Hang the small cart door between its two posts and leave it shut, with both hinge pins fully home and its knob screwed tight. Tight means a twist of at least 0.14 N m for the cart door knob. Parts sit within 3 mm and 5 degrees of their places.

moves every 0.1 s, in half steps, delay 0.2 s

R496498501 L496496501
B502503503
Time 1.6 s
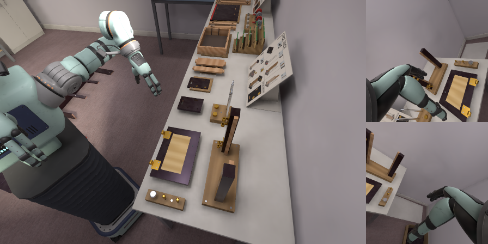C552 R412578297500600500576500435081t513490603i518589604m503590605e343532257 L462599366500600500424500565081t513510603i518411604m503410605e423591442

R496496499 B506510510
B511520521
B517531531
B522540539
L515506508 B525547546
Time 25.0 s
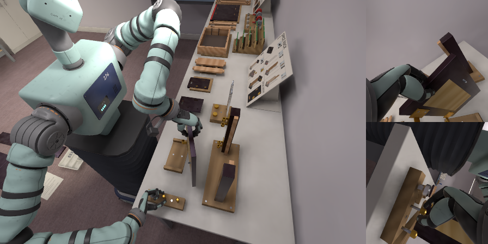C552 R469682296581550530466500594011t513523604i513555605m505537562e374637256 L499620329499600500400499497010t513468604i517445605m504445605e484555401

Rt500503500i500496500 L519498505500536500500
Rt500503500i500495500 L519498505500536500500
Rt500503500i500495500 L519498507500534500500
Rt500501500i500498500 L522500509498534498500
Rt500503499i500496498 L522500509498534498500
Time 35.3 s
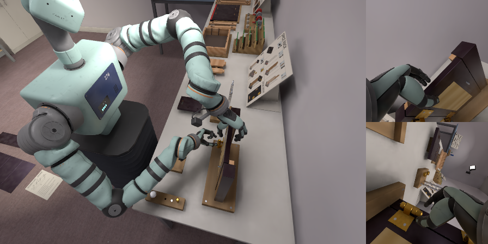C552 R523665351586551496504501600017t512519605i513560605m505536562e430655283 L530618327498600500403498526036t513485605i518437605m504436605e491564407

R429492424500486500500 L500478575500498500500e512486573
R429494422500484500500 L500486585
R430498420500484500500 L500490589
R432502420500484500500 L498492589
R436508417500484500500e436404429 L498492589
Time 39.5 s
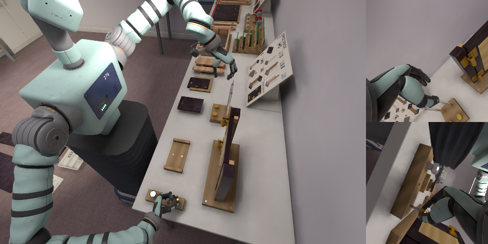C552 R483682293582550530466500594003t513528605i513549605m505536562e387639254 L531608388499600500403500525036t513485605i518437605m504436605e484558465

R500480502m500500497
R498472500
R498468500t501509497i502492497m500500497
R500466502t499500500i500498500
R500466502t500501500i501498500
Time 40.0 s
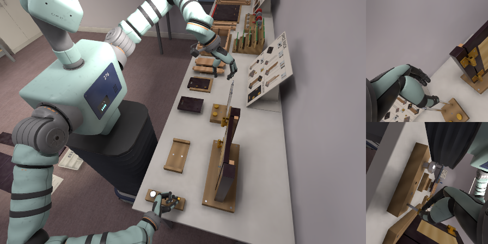C552 R483677293582550529466500594000t514535603i514544604m505536557e386637253 L531607388499600500403500525036t513485605i518437605m504436605e484558465

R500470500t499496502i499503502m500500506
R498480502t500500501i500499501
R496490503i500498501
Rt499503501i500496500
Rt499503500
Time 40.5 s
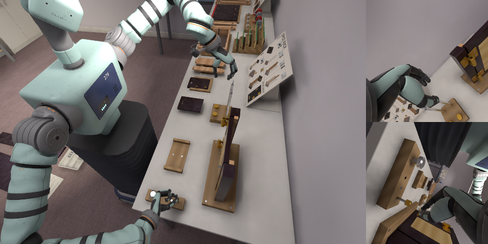C552 R483671293582550529466500594000t513533604i514545606m505536561e386634251 L531608388499600500403499525036t513485605i518437605m504436605e484558465

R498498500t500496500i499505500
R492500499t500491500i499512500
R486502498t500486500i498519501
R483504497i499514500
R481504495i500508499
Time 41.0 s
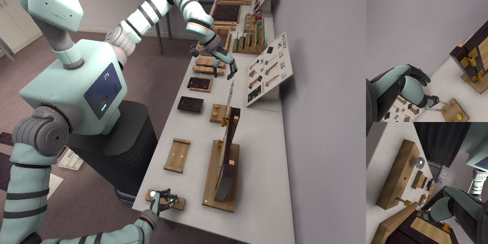C552 R482671292582550530466500594002t513528605i513549606m505537562e384634251 L531608388499600500403499525036t513485605i518437605m504436605e484558465

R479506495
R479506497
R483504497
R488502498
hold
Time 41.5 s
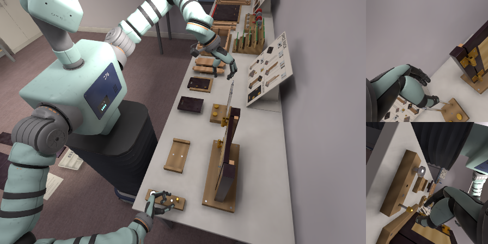C552 R477674291582550529466500594017t512519605i513560605m505537562e380634252 L531608388499600500403500525036t513485605i518437605m504436605e484558465

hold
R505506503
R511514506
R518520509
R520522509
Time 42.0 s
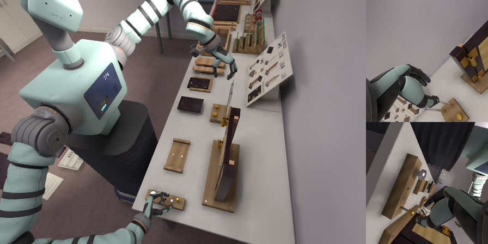C552 R477675291582550530466500594017t512519605i513560605m505537562e381635253 L531608388499600500403500525036t513485605i518437605m504436605e484558465

R517518507
R515512508
R511508506
R507502505
R503500504
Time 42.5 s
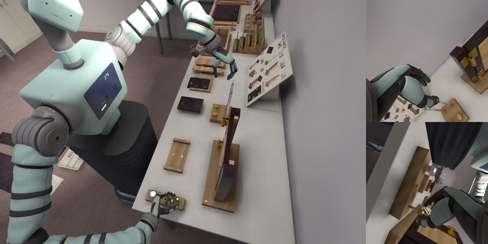C552 R482681293582550530466500594017t512519605i513560605m505537562e386640255 L531608388499600500403500525036t513485605i518437605m504436605e484558465

hold
hold
Rt500505500i499498500
Rt500507500i499495500
Ri500495500
Rt500506500i500495500
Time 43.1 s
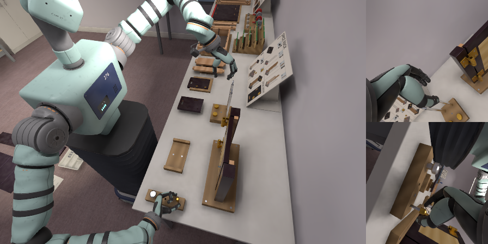C552 R483682293582550530466500594013t512522605i512558605m505537562e386640255 L531608388499600500403500525036t513485605i518437605m504436605e484558465

Rt500506500i501494500
Rt500506500
Rt500506500i501494500
Rt500504499i500497499
Rt501508497i501493498m500500499
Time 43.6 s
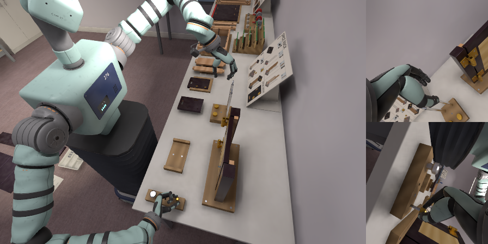C552 R483682293582550530466500594003t512528606i513552606m505537562e386640255 L531608388499600500403500525036t513485605i518437605m504436605e484558465

Rt502513495i502489496m500500497
R498496502t502514495i502488496
R498488502i502487495m500500497
R498480502t501510497i501491497m500500497
R498472502t500506498i500494498
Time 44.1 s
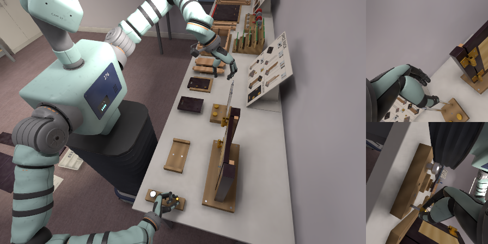C552 R483681293582550530466500594002t513530605i513551605m506537559e386640255 L531608388499600500403499525036t513485605i518437605m504436605e484558465

R498468502t500507498m500500497e504478487
R500466502e504476485
R498466500500498500500e502482489
R498470500
R498476502
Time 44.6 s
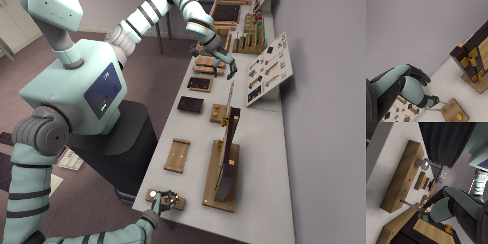C552 R483673293581550530466500594002t513529605i513551605m506537556e386635252 L531608388499600500403499525036t513485605i518437605m504436605e484558465

R498486502
hold
hold
hold
R507478521500504500500
R517456542502508500500
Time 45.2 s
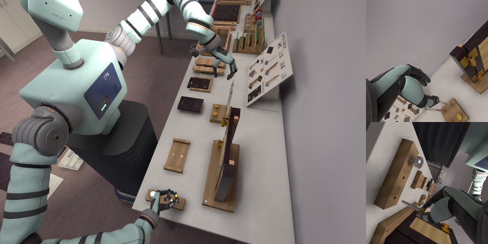C552 R483670293581550530465500594002t512529605i513551605m506537556e386633251 L531608388499600500403500525036t513485605i518437605m504436605e484558465

R521440557502510500500
R525430569502512498500t501508498i501493498
R530426572502514498500e548464484
R530426572502514498500t501509497i501492497
R532426572502512500500t501510497i501490497m500501498
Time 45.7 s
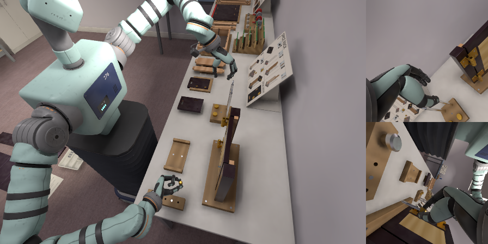C552 R489657306584549523474499597002t513529605i513551605m506537556e394627248 L531608388499600500403500525036t513485605i518437605m504436605e484558465

R534426572502512500500t501511496i502489497
R535426569504512497500t501512496i502488496
R538426571504512497500t501514495i502487495m500500499e583512523
R541426568502512500500m500500499e591524536
R543426566502514500500t501512496i502489496e596516543
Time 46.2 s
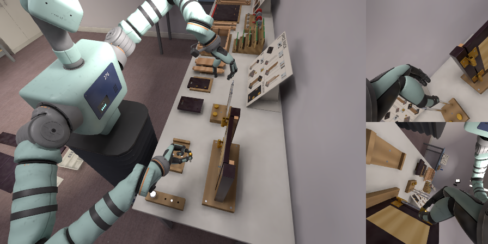C552 R499637325587548513486498599002t513530605i513551605m506538554e415620248 L531608388499600500403500525036t513485605i518437605m504436605e484558465

R545426566502514498500t501513496i502487496
R545428566502514498500
R547430565504512499500
R546434561504512499500
R546454545502510498500
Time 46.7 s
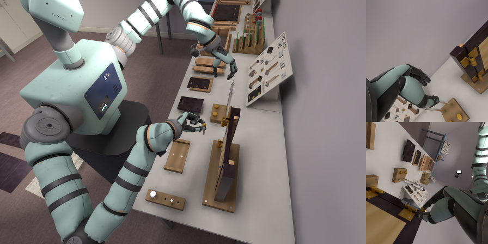C552 R512618343588547503499496600002t512530605i513551605m506538553e442620262 L531608388499600500403500525036t513485605i518437605m504436605e484558465

R543476528
R539494514500502500500
R535504504
R528506499
R520504499t501510497i501491497
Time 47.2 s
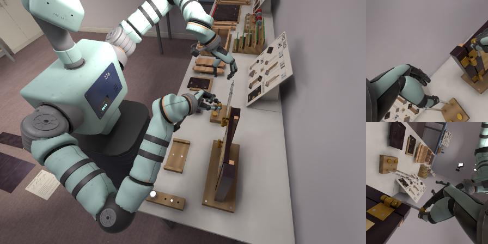C552 R525610352588547498505495600002t512530605i513551606m506538553e453616272 L531608388499600500403500525036t513485605i518437605m504436605e484558465

R510502498t501507498i501494498
Rm500500501
Rm500500502
hold
hold
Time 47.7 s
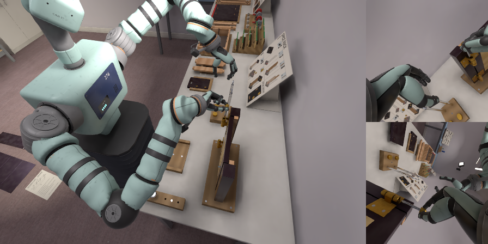C552 R530611352588547498505495600003t513530605i513551606m506538554e454616273 L531608388499600500403500525036t513485605i518437605m504436605e484558465

hold
R498496498
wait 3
R496500499
R495504497500500498500
R496508499
R496508499
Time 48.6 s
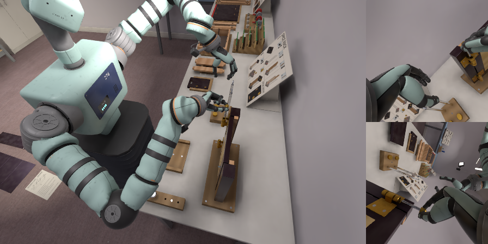C552 R529612352589546498505495600003t513530605i513552606m506538555e453617273 L531608388499600500403500525036t513485605i518437605m504436605e484558465

R496510501
R498512500
R498514500
R496514499
R496516499
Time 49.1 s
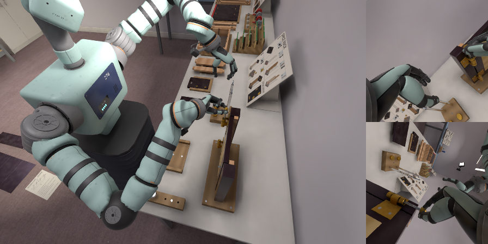C552 R529616352589546498505495600003t513530605i513552606m506538555e452620273 L531608388499600500403500525036t513485605i518437605m504436605e484558465

R498518500
R498522500
R496524501e493524505
R496522501e493522507
R498518498
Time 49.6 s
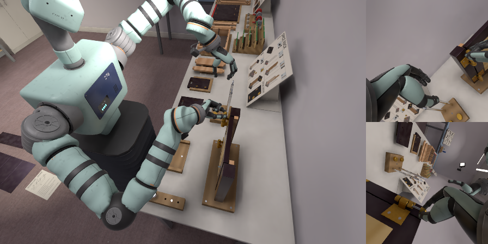C552 R529622352589546498504495600003t513530605i513552606m506538555e450624273 L531608388499600500403500525036t513485605i518437605m504436605e484558465

R498514498
R498510500
R498504500
hold
Ri501492498
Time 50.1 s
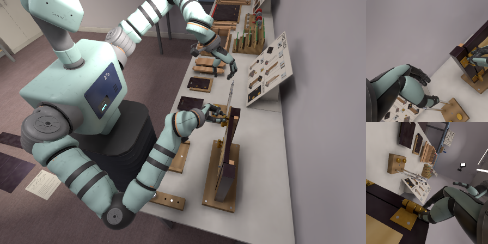C552 R529626351589546498505495600002t512530605i513552606m506538555e449627274 L531608388499600500403500525036t513485605i518437605m504436605e484558465

Rt502509497i501490497
Rt502507498i501492498m500500499
Rt501502499i501498499m500500499
Rt500499500i500501500m500500501
Rt500499500i500502500m500500501
Rt500498500i499502500
Rt500498500i499503500
Rt501493500i500505500m500500501
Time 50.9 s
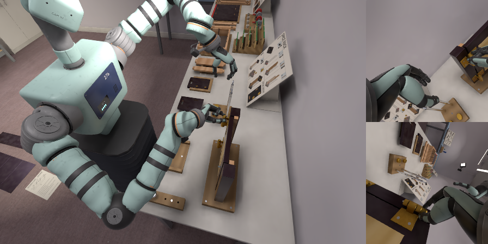C552 R529627351589546498505495600005t511528605i513553606m506538555e449627274 L531608388499600500403500525036t513485605i518437605m504436605e484558465

Rt501491500i500507500m500500502
R496496501i500504500m500499505
Rm500499506
hold
hold
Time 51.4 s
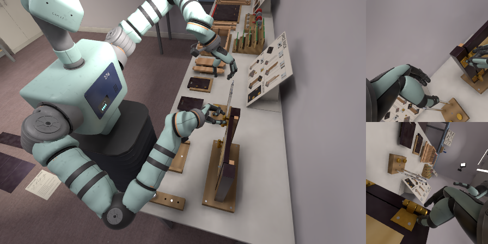C552 R529626352589546498505495600017t512519605i513560606m506537559e449627274 L531608388499600500403500525036t513485605i518437605m504436605e484558465

R496496499
R486490500
R474484500
R461480498500500502500m499500501
R452480492501502506500
R437498474503506516500
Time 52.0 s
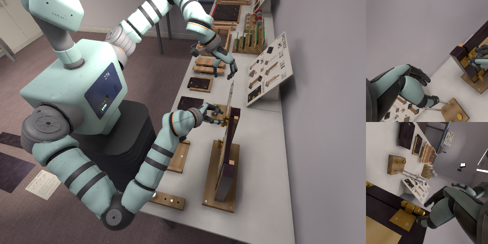C552 R525625352589546498505495600017t512519605i513560606m506537562e448627272 L531608388499600500403499525036t513485605i518437605m504436605e484558465

R426520457504508526500
R423532448505508532500
R422534446507510533500
R424536445508510535500
R427538447506510536500e436486454
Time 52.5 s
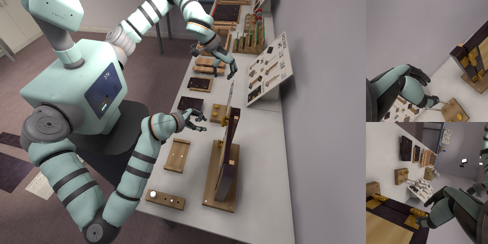C552 R507629342577563495512493599017t512518605i513560606m505536562e436624260 L531608388499600499403500525036t513485605i518437605m504436605e484558465

R429542447505510534500
R431546446505510534500
R434548444508510535500
R436552445508508535500
R440556445505508534500
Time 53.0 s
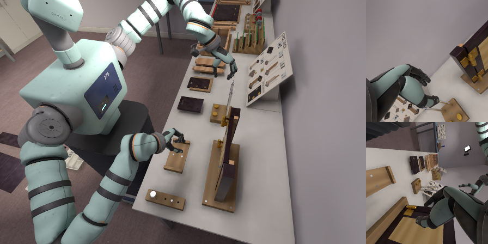C552 R487641327553584494524492597017t512518605i513560606m505536562e416619248 L531608388499600499403500525036t513485605i518437605m504436605e484558465

R444560444505510534500
R446562444505510534500
R449562445505510532500
R449562447505510532500
R451560449505508530500
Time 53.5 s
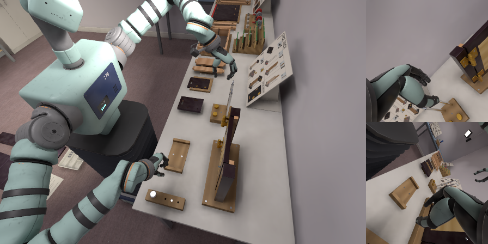C552 R470659311524597496534495594017t512518605i513560606m505536562e397612243 L531608388499600500403500525036t513485605i518437605m504436605e484558465

R458552454504506526500
R466540465503506520500
R481520481502504512500
R493504495
hold
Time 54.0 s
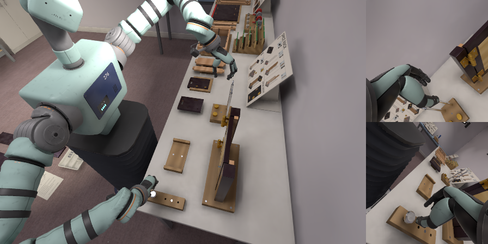C552 R458673299501600500541499591017t512518605i513560606m505536562e390609243 L531608388499600500403500525036t513485605i518437605m504436605e484558465

hold
hold
hold
R499498504
hold
hold
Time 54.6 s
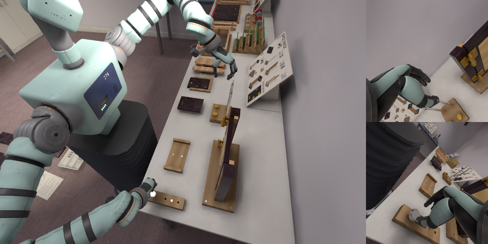C552 R458674299500600500541500591017t512518605i513560606m505536562e390610243 L531608388499600500403500525036t513485605i518437605m504436605e484558465

hold
Ri500502500
Rt500494501i501509501m500501510
Rt500483501i503518501m499509527
Rt501475499i505524499m499533539
Rt501476497i505519498m500550532
Ri505513498m501540517
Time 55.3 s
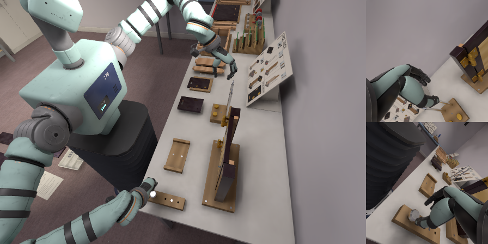C552 R458674299500600500541500591034t512509606i514572607m504539580e390610243 L531608388499600500403500525036t513485605i518437605m504436605e484558465

Rm502527503
Rt500497500m501511500
hold
hold
hold
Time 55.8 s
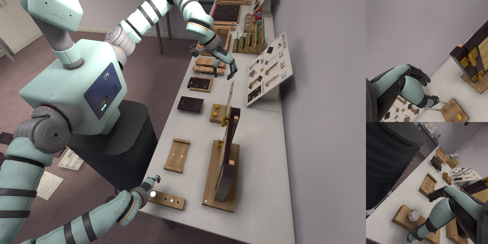C552 R458674299500600500541500591081t513489603i520588605m505588605e390610243 L531608388499600500403500525036t513485605i518437605m504436605e484558465

R498502502t500505502i500495501m500495500
R498510502t500511502i500489501m500489500
R500516500t500513501i500489500m500488500
R500520500t500512500m500488500
R498522502t500509500i500494499m500488500
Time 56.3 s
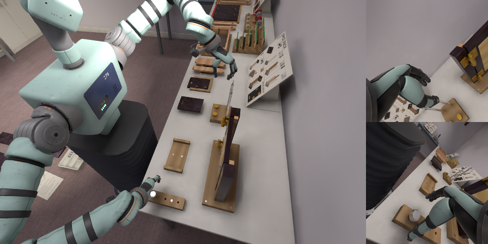C552 R458676300500600500541500591072t513496605i520579607m505582605e390612243 L531608388499600500403500525036t513485605i518437605m504436605e484558465

R498520502t500510500i500490500m500489500
R498518500t500503500i500498500m500499500
R498514502t500509499i500496499m500498499
R498510502t500502500i500497500m500497500
R498506500t500503500
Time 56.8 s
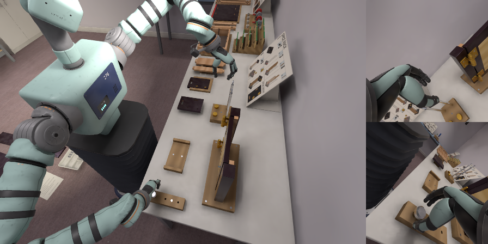C552 R458682299500600500541500591048t513509605i520569606m505569605e390616244 L531608388499600500403500525036t513485605i518437605m504436605e484558465

R498502500t500505500i500496500m500496500
Rt500501500i500499500m500499500
hold
Rt500503500i500495500m500495500
Rt500504500
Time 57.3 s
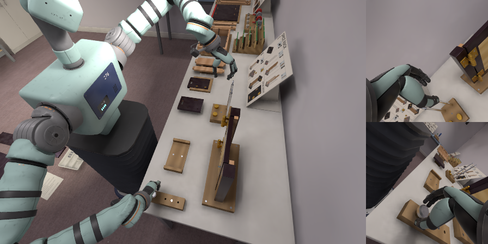C552 R458684299500600500541500591039t513514605i520565605m505565605e390617244 L531608388499600500403500525036t513485605i518437605m504436605e484558465

Rt500505500i500495500m500495500
Rt500505500i500495500m500495500
Rt500504500i500495500m500495500
Rt500505500i500495500m500495500
Rt499500500i500495500m500499500
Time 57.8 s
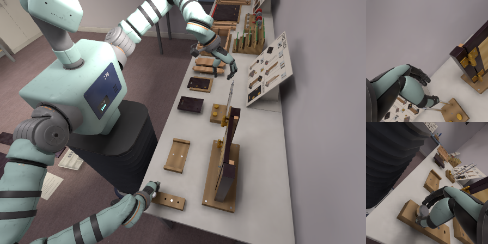C552 R458684299500600500541500591026t513520605i520558605m505558605e390617244 L531608388499600500403500525036t513485605i518437605m504436605e484558465

Rt500504499i500498499m500498499
Rt501511497i500496498m500496498
Rt502518495i499494498m500493497
R498488502t502519495i499492498m500492497
R498468502m500491497
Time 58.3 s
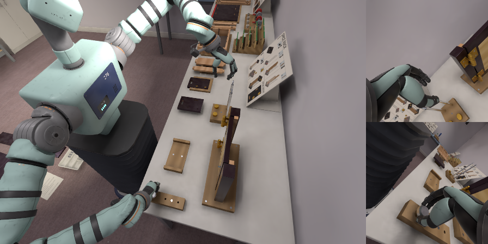C552 R458684299500600500541500591023t513521604i520556605m505557605e390617244 L531608388499600500403500525036t513485605i518437605m504436605e484558465

R498454502i499491498
R498452502t501517495
R498464500
R498482500
hold
